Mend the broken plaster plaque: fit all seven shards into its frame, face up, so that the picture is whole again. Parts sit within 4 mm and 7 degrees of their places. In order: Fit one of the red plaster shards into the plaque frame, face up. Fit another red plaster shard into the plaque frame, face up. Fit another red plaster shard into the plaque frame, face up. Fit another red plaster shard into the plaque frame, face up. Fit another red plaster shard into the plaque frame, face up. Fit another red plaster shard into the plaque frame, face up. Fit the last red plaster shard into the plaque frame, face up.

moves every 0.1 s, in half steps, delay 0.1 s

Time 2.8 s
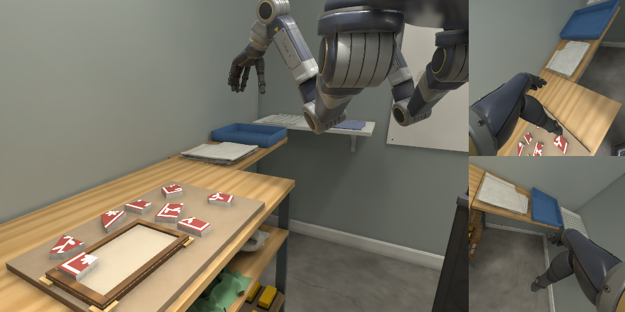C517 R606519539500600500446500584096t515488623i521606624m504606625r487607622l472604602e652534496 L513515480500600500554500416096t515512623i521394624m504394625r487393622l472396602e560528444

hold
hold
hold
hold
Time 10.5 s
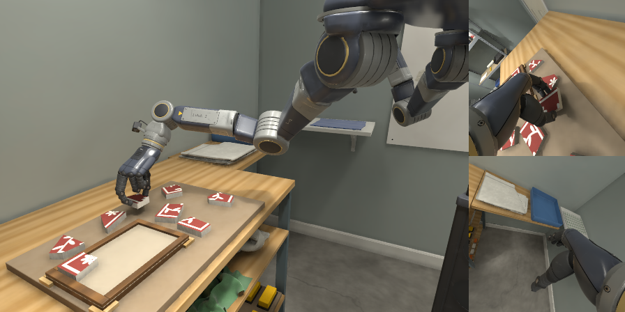C517 R606519539500600500446500584096t515488623i521606624m504606625r487607622l472604602e652534496 L433581427500600500560500580040t515481624i523425625m506426625r490459557l478459552e526540432

L499480410500576500500m500508498r499499499
L499492404500580500500
L497496402500582502500
L497498404500582502500
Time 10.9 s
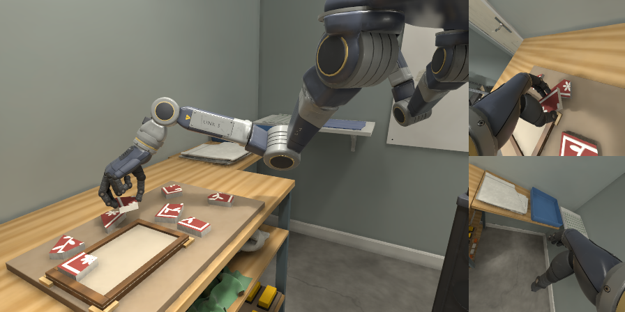C517 R606519539500600500446500584096t515488623i521606624m504606625r487607622l472604602e652534496 L432576406501600501595499531040t515481624i523425625m506426625r490458556l478458551e529551422

L499500406500582502500
L499502408500580502500
L499508416500572500500e426492446
L500514430500562500500
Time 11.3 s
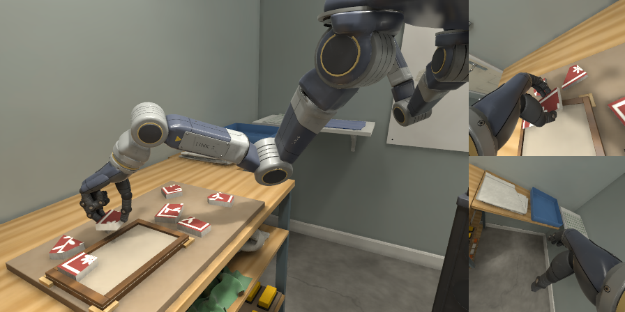C517 R606519539500600500446500584096t515488623i521606624m504606625r487607622l472604602e652534496 L432576389500600500598500478040t515481624i523425625m506426625r490458556l478458551e519553412

L498518452502544500500
L501518472500526500500
L502510488
L502502496500502502500
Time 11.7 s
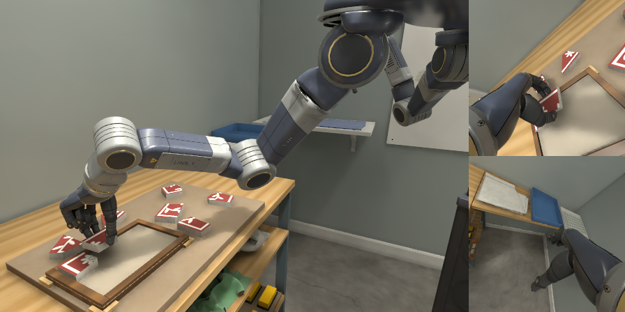C517 R606519539500600500446500584096t515488623i521606624m504606625r487607622l472604602e652534496 L431580377500600500584500446040t515481624i523425625m506426625r490458556l478458551e509552403

hold
hold
hold
L502502498
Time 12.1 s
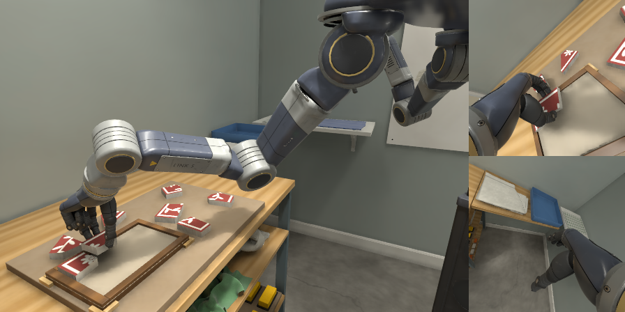C517 R606519539500600500446500584096t515488623i521606624m504606625r487607622l472604602e652534496 L431581377499600500584501445040t515481624i523425625m506426625r490458556l478458551e509552403

L502506498
L502508500
L502506500500498500500
L502508500
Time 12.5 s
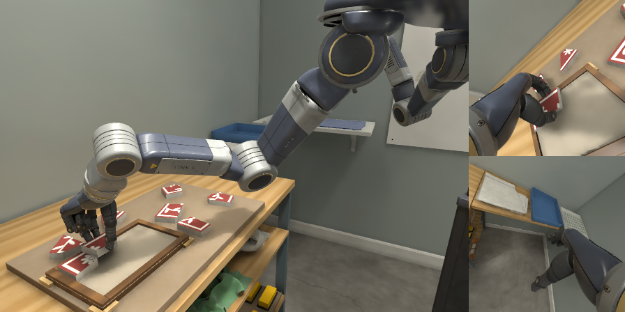C517 R606519539500600500446500584096t515488623i521606624m504606625r487607622l472604602e652534496 L431582377499600500584501446040t515481624i523425625m506426625r490458556l478458551e510553403

L502508498
L502508498
L502508498
L500506498
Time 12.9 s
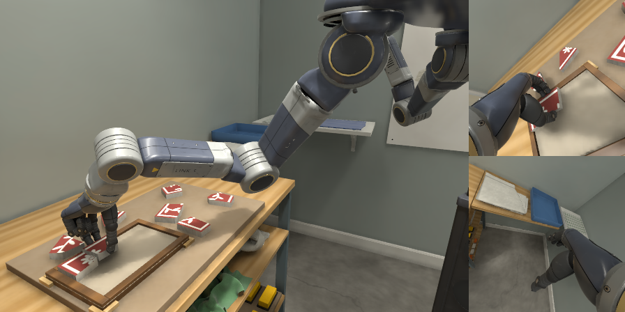C517 R606519539500600500446500584096t515488623i521606624m504606625r487607622l472604602e652534496 L431584377499600500584501446040t515481624i523425625m506426625r490458556l478458551e511553403

L498504498
L498502498
hold
hold
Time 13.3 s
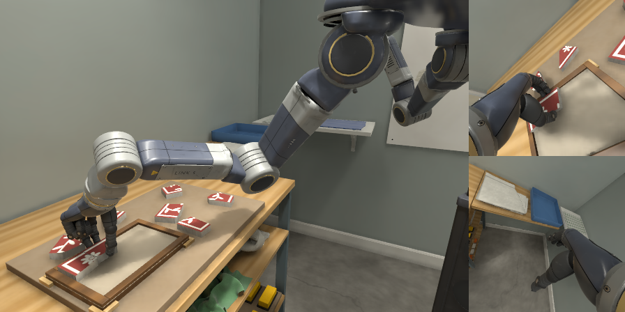C517 R606519539500600500446500584096t515488623i521606624m504606625r487607622l472604602e652534496 L431585377499600500584501446040t515481624i523425625m506426625r490458556l478458551e511553402

Lt501487498i500507500m500506499
Lt500496500i500502500m500502500
Lt500501500i500499500m500499500
Lt500502500i500498500m500498500
Lt500503500i500497500m500497500
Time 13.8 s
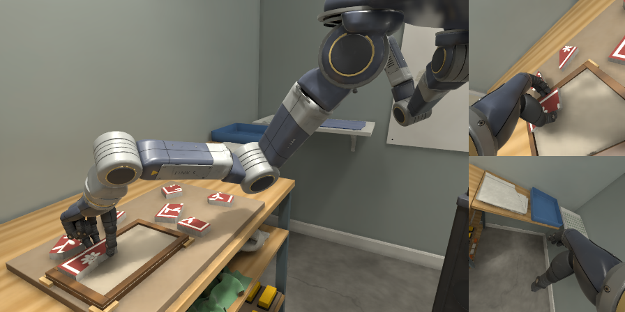C517 R606519539500600500446500584096t515488623i521606624m504606625r487607622l472604602e652534496 L431585377499600500584501446044t515483624i524424625m506424625r490458556l478458551e511553402

Lt500503500i500496500m500497500
Lt500503500i500498500m500497500
Lr500502503l500500503
Lr500502506l501502505
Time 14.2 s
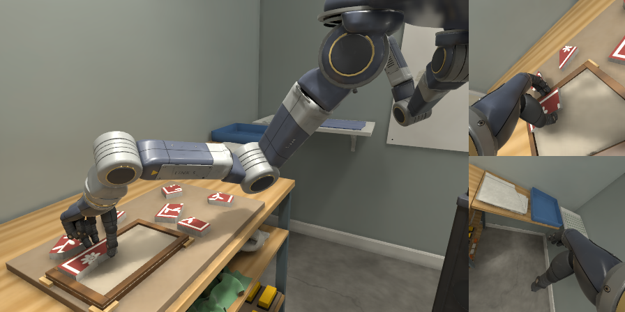C517 R606519539500600500446500584096t515488623i521606624m504606625r487607622l472604602e652534496 L431585377499600500584501446050t515486624i524421625m506421625r490458556l478458551e511553402

Lm500499500r500501505l501503504
Li500499500l501502504
Lr500500502l500501504
Lr500501503l500500503
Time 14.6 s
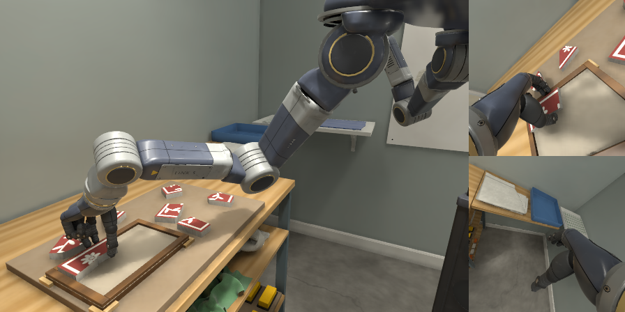C517 R606519539500600500446500584096t515488623i521606624m504606625r487607622l472604602e652534496 L431585377499600500584501446051t515487624i524420625m506420625r490460562l479461557e511553402

L500496498t500504500i500496500m500496500r500500502
L500486498t500510500i500490500m500490500r500500502
L504476502
L513462516500496500500r500500502
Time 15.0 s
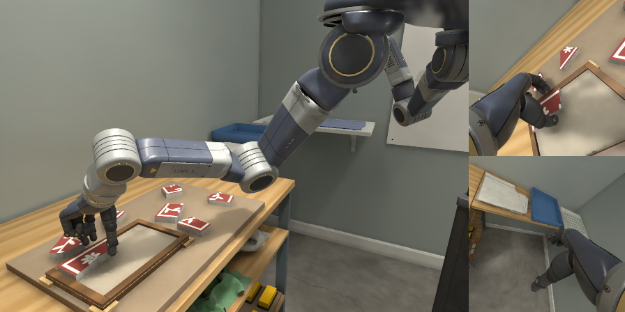C517 R606519539500600500446500584096t515488623i521606624m504606625r487607622l472604602e652534496 L431583377499600500584501446067t515494625i524412626m506412626r490460565l478461559e510553403

L521456533500490500500
L534468559500484500500e547510541
L547486579500478500500e575520544
L553494590500474498500e595526535
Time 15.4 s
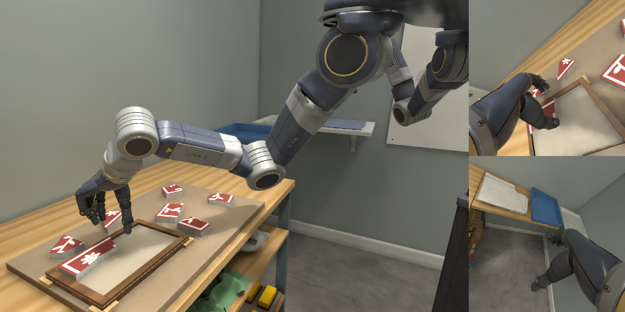C517 R606519539500600500446500584096t515488623i521606624m504606625r487607622l472604602e652534496 L438576389499600500590501457071t515497624i524410625m506410625r490460566l478461559e520555410

L555498594500472498500e601524523
L555504594500472500500e600522513
L553508592500472500500
L549514585500476498500
